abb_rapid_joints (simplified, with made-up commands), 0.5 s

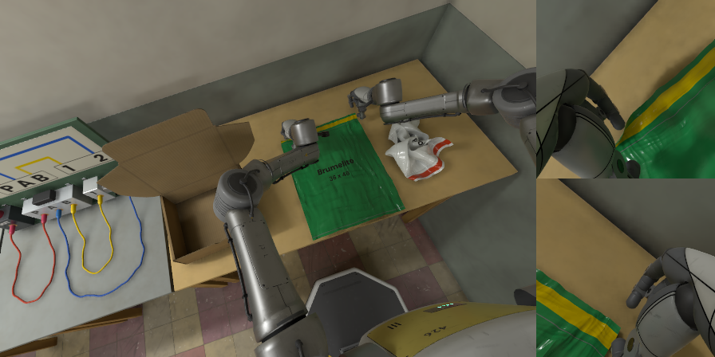R joints 82 43 -118 72 55 -24 80, 825 -254 840, 0 0 -100, 100 5 0, 23, tips 15 23 122, 17 78 123, 7 47 80, -11 43 71. L joints 80 25 -103 74 46 -55 85, 785 45 840, 1 16 -99, -100 5 0, 24, tips 15 -23 123, 17 -78 123, 7 -47 80, -10 -43 71. Torso joints 738. Base. Camera 249 205 1693, 43 -2 -90, -30 -95 -12
T_ROB_R: MoveAbsJ [82.5,43.3,-118.1,71.6,54.7,-23.7,80.0], v10, fine, tool0;
T_ROB_R: g_MoveTo 22.8;
T_ROB_R: Set_thumb [15.2,23.3,122.1];
T_ROB_R: Set_index [17.0,78.0,123.1];
T_ROB_R: Set_middle [7.1,46.7,80.4];
T_ROB_R: Set_ring [-11.1,43.4,71.3];
T_ROB_L: MoveAbsJ [80.3,25.1,-103.1,73.6,45.9,-55.4,84.9], v10, fine, tool0;
T_ROB_L: g_MoveTo 23.6;
T_ROB_L: Set_thumb [15.1,-22.9,122.6];
T_ROB_L: Set_index [16.8,-78.5,123.5];
T_ROB_L: Set_middle [7.0,-46.9,79.9];
T_ROB_L: Set_ring [-10.4,-43.4,71.1];
Set_torso [738.3];
Set_base [0.0,0.0,0.0];

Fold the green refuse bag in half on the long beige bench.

T_ROB_R: MoveAbsJ [86.1,44.0,-119.9,70.0,61.2,-22.0,75.0], v100, fine, tool0;
T_ROB_R: g_MoveTo 22.9;
T_ROB_R: Set_thumb [15.5,23.3,122.2];
T_ROB_R: Set_index [16.9,77.9,123.1];
T_ROB_R: Set_middle [7.1,46.7,80.6];
T_ROB_R: Set_ring [-11.1,43.3,71.4];
T_ROB_L: MoveAbsJ [82.5,27.7,-101.4,73.9,47.5,-55.1,82.0], v100, fine, tool0;
T_ROB_L: g_MoveTo 23.9;
T_ROB_L: Set_thumb [15.5,-22.7,122.7];
T_ROB_L: Set_index [16.8,-78.6,123.7];
T_ROB_L: Set_middle [6.3,-47.0,79.8];
T_ROB_L: Set_ring [-10.5,-44.1,70.6];
Set_torso [739.2];
Set_base [-0.1,0.0,0.0];
